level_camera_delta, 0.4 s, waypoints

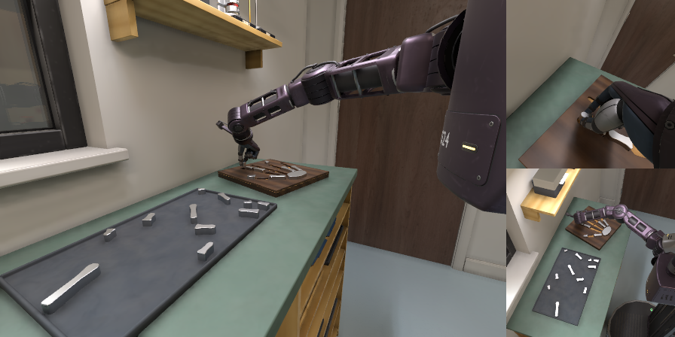R -42 210 874, -25 94 21, 62 -1 78, 0, tips 13 30 105, 13 49 106, 5 36 59, -8 34 52, -18 34 47. Base. Camera 260, -1 26 97, 100 2 0

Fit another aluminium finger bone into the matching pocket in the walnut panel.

R500513499502503498499t501505499i500496498m500500500r500500500l500500500 B500500500
